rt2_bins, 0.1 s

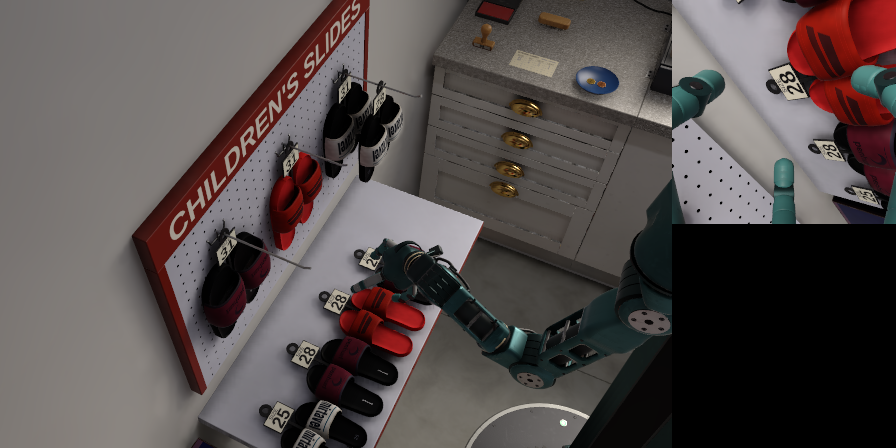R 474 -302 122, 45 -31 -84, 13 95 -28, 99, tips 0 -56 153, 54 31 152, -48 28 152. Camera 637 563 1444, -6 -61 -79, -99 10 -1

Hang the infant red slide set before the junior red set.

0 132 132 121 136 138 129 84 128 128 128 128 128 128 128 128 128
